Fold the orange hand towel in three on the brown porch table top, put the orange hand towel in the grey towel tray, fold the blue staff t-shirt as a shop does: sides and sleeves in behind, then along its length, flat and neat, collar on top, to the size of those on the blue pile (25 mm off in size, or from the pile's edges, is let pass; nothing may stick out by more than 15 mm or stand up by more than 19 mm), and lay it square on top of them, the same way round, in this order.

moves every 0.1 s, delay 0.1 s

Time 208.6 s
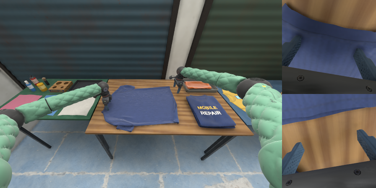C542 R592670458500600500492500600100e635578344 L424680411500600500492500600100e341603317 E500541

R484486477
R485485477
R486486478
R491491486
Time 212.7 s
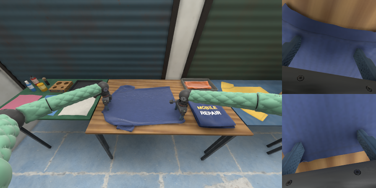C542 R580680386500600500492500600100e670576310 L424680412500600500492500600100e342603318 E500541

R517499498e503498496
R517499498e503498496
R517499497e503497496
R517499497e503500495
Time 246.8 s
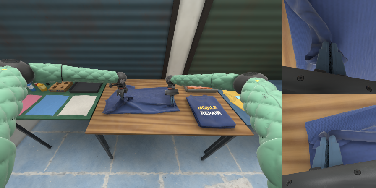C542 R571671407507576435401500488003e630573347 L458657412493600503523499597004e362556346 E500541

R500493495504500501500 L498482499502515505500
R500493494504500501500 L498483498501514505500
R500493495505500500500 L498483497501514504500
R501493494506500500500 L499485492502514504500
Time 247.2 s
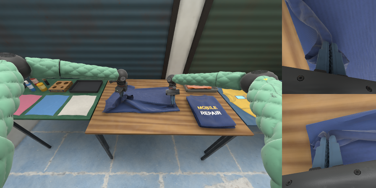C542 R571669405506580441401500489003e635569344 L457650412487599507544500590003e363550346 E500541

R500493493506500501500 L499486486503514504500
R501493492506501501500 L500486483504514503500e500491499
R500493492507501501500 L501485483503514503500
R501492492507501501500 L500486483503513503500
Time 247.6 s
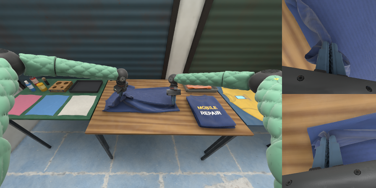C542 R571667403505586450401500489003e643565339 L457644406483597516564499577003e360543344 E500541

R501493492507500500500 L500487483503513503500
R500493493507500500500 L500487483503514503500
R500493493507500501500 L500486484503514504500
R500493492506501501500 L500486483503514504500
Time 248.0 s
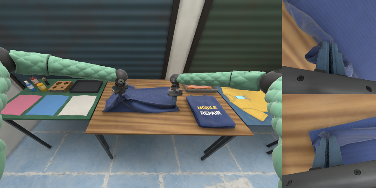C542 R572664400505591458401500489003e647563336 L458639400483596523577499564003e358540342 E500541

R500493491507501501500 L501487482503513503500e498491497
R500494488509501501500e509495492 L501490477504512502500
R501495486510501501500 L502493471504512502500
R501496484511501501500 L502495469503512501500
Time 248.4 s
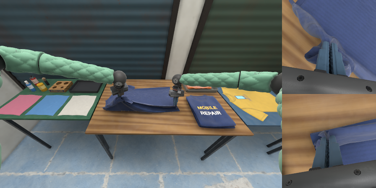C542 R572662396502596471400500491003e656560328 L458634390484593532589500545003e354535338 E500541

R501497484511501501500 L502495470503511501500
R501497485511501501500 L502496470503511502500
R501497485511500501500 L502497470503510502500
R501499486510500500500 L502502470502506501500e500502500
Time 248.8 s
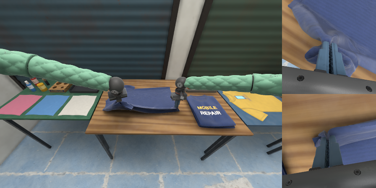C542 R573661390500599487400499492003e664559320 L459632378488591539596500529003e350535336 E500541

R501501487509501500500 L502507470e502505503
R501502489508501500500 L502508472e502508504
R500503488508501501500 L502509472e503509505
R500502488509501501500 L502509471e502510505
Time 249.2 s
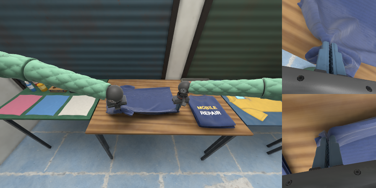C542 R573662385500600500400500493003e667559315 L460635367489590541597500526003e351536336 E500541

R501502488509500500500 L502509470500501500500e503511505
R500502487509500500500 L502509470e504510506
R500501488508501501500 L502508473e504510506
R499500493 L500505483e504506504
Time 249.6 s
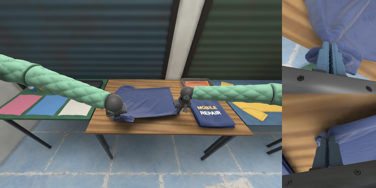C542 R574664380499599513400500493003e672561309 L462639354489590541597500525003e352540338 E500541

R500500497501500500500
L499499499
hold
hold
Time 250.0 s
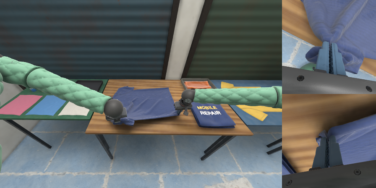C542 R574664379498599517400499494003e673561307 L462641351489591541597500525003e353542339 E500541

hold
hold
R499498499
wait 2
R499500497502500499500 L499504497496500499500
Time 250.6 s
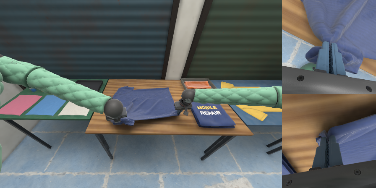C542 R574664379498599517400499494003e673561307 L462641351489591541597500525003e353542339 E500541

R499503493505500500500 L499512493490500497500
R498505491506500500500 L499516490486500496500
R498505490506500500500 L499517490485500496500
R498505490506500500500e501505498 L499518490485500496500
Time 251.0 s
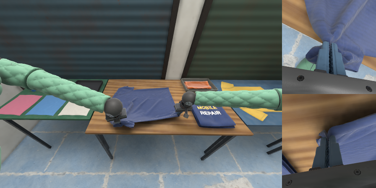C542 R573666377498597522400500493003e674563305 L462645348492595529597500526003e350544338 E500541

R499506491506500501500e501503498 L499518490486500496500
R499506490507500501500e502506496 L498518490486500496500
R499506490507500500500 L498517490485500496500
R499506490508500500500 L498517490485501496500
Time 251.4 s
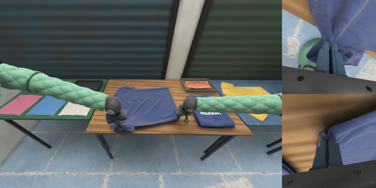C542 R573669372497594533400500493003e677565301 L462654344499600505597500526003e347549335 E500541

R499507489508500500500 L498517490485501495500e499511499
R499507489508500500500 L498517490486500496500
R499507490508500501500 L498518489486500496500
R499507491507500501500 L498518489486500496500
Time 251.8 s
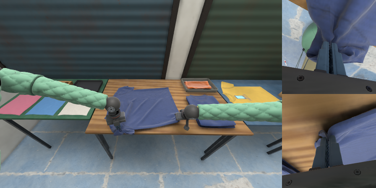C542 R573672369497590543400500493003e678568298 L461661341504599485597500525003e346553335 E500541

R500507491506501500500 L497518490488500497500
R501508492506501500500 L497518491489500497500
R501508492506500500500 L497519491489500497500
R500505493504500500500 L498513493493500498500
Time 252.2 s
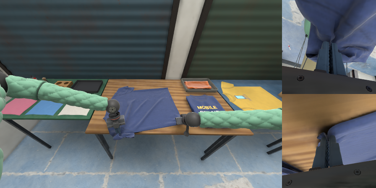C542 R573676365497585552400500494003e680574293 L461671336510593464597500526003e345563334 E500541

L499505496497500499500
hold
hold
hold
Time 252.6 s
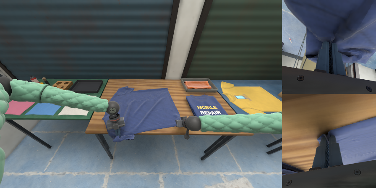C542 R573677364497584554400500494003e680575293 L460674335511591459597500526003e345565334 E500541

hold
hold
L499500500e504498504
Le504498504
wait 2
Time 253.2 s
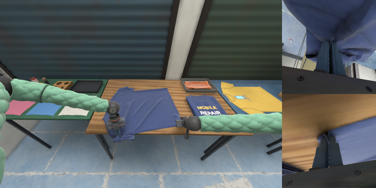C542 R573678364497584554400500494003e680575293 L460675335511591459597500526003e346564334 E500541

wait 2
L499499498500501500513
hold
L499499499500500500500
L499499499
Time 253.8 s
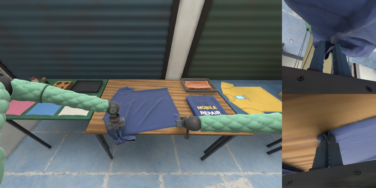C542 R573678364497584554400500494003e680575293 L460675335511591459597500525016e346564334 E500541

L499499499500500500517
L499499498
hold
hold
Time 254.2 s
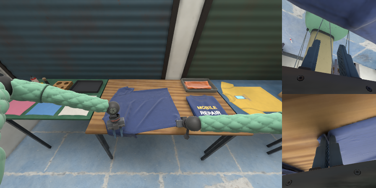C542 R573678364497584554400500494003e680575293 L460675335511591459597500525033e346564334 E500541

L499499499500500500517
hold
hold
hold
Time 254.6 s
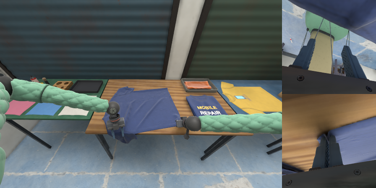C542 R573678364497584554400500494003e680575293 L460675335511591459597500525050e346564334 E500541

L499493498
L499483497
L498475497
L498473497
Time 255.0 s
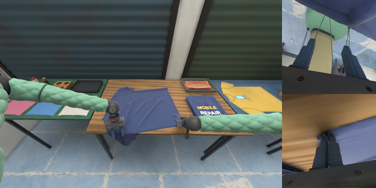C542 R573678364497584554400500494003e680575293 L460671334511591459597500525050e345563333 E500541

L493475502502497501500e492486493
L484479508504491503500e486484486
L477481513506487504500e481484480
L474481515507485505500
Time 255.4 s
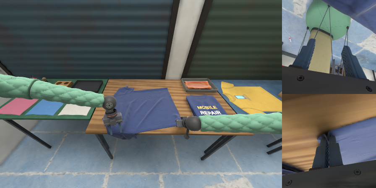C542 R573678364496584554400500494003e680574293 L455660337511593464594502534050e337554325 E500541

L475482514507485505500
L475481514506486505500
L476481514506487505500
L476482514507486505500
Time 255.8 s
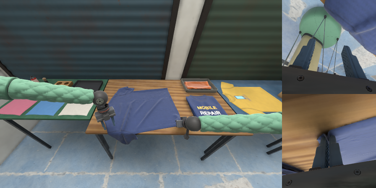C542 R574678364497584554400500494003e680575293 L445652344511596476584504554050e329550315 E500541

L476482515507485505500e489490482
L476481515506486506500e491490485
L476481514506486506500e491491485
L475482514507486505500e492494484
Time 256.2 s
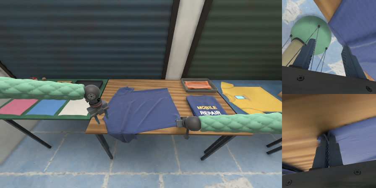C542 R574678364497584554400500494003e680575293 L434644351507599488569504572050e322545305 E500541

L476482513507486505500e492494485
L476482514507486505500
L482486511505490504500
L492493504502495502500
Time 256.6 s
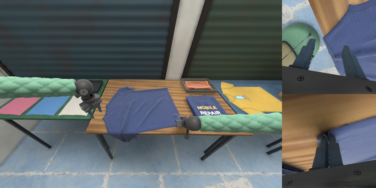C542 R574678364497584554400500494003e680575293 L425637357502600498554500584050e319543298 E500541

hold
hold
L500498499
L500498499
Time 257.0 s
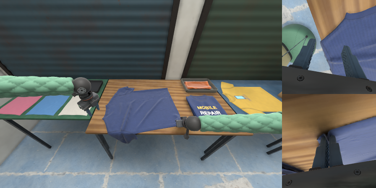C542 R574678364497584554400500494003e680575293 L422636358500600500550500586050e318543297 E500541

hold
hold
L501498499
hold
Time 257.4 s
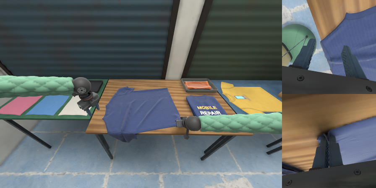C542 R574678364497584554400500494003e680575293 L423636358500600500550500586050e318543297 E500541

hold
hold
R501501498
R502503498500500500510
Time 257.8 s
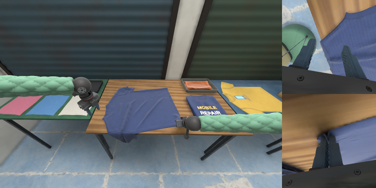C542 R574678364497584554400500494003e680575293 L423636358500600500550500586050e318543297 E500541

R503502499500500500505
R504500499500500500511 L500499499
R504500499
R504501500500500500511
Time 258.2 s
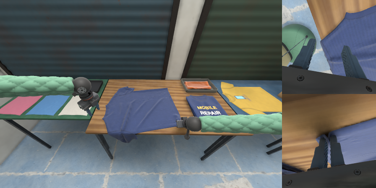C542 R575679364496584554400500494011e681575292 L423636358500600500550500586050e318543297 E500541

R504500500
R504500499500500500508
R505501500
R505500500500500500507
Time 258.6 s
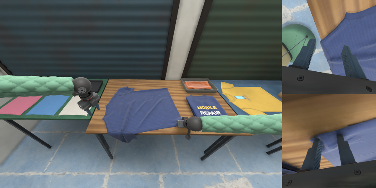C542 R576679364496584554400500494030e682575291 L423636358500600500550500586050e318543297 E500541

R505500499
R504501500500500500507
R504500500
R504499499
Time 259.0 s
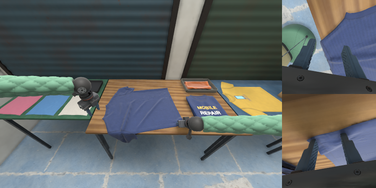C542 R578679364496584555400500494043e682574289 L423636358500600500550500586050e318543297 E500541

R503493499
R502485498
R502480497e501489499
R501480499499500499500e501490501
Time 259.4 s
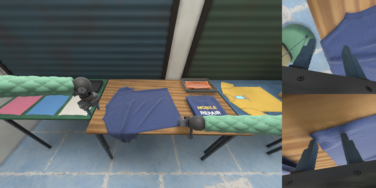C542 R579676364496584554400500494044e683573287 L423636358500600500550500586050e318543297 E500541

R499480510494500499500e495488513
R497480520488500499497
R496479526485499499500
R495478525484499499496
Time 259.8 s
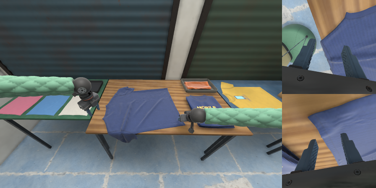C542 R579667370497590544400500493044e681565293 L423636358500600500550500586050e318543298 E500541

R495477524485500499500
R496477524485500499500
R496478524485500499500e481484534
R496479524486499499496e479485534 Le503501505
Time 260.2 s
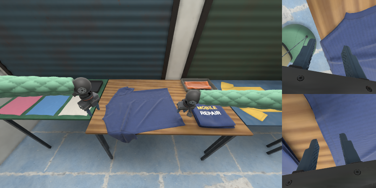C542 R577658380498597524400500493040e677559302 L423636358500600500550500586050e318543297 E500541

R496478525485499499500e477487534
R496479523486500499500
R497487513492500499500
R499495504
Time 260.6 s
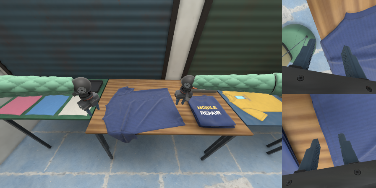C542 R575649392500600501400500492036e668552315 L423636358500600500550500586050e319543296 E500541

hold
R502499498500500500500
hold
L501499500500499500497
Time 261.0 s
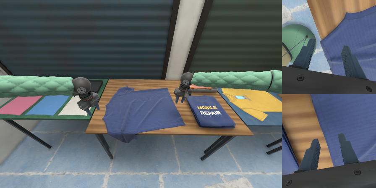C542 R575648392500600500400500492036e668552315 L423636357500600500550500586050e318543296 E500541

L504501505500493500497
L507502510500487500500
L509502513500485500500
L510502513500484500497
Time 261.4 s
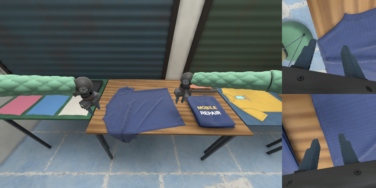C542 R575648392500600500400500492036e668552315 L424636360500600500541500591047e320543299 E500541

L510502512500484500500e512497521
L509501512500485500500e512496520
L509501512500484500500e514499521
L509502512500484500497e513501520
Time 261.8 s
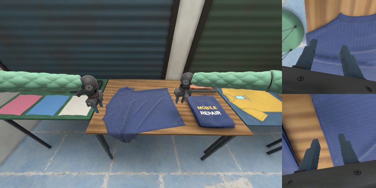C542 R575649392500600500400500492036e668552315 L428638366500600500518500598044e324542306 E500541

L509502512501485500500e513501519
L509503512501485500500e512501518
L509502512500484500500
L509501512500484500496
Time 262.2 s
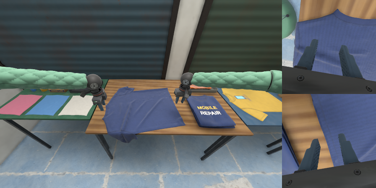C542 R575648392500600500400500492036e668552315 L433640372500600500491500600041e330542314 E500541

L509502513500484500500
L509502513500484500500
L509502512500485500500
L509502512501484500496e515501518
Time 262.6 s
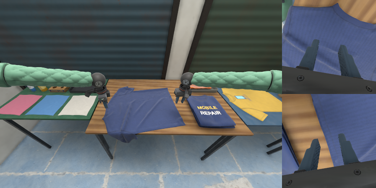C542 R575648392500600500400500492036e668552315 L437641379500600500467500594037e334543320 E500541

L509502512501484500500e514500517
L508502512500485500500e515502517
L509502512500485500500
L508501512500485500500
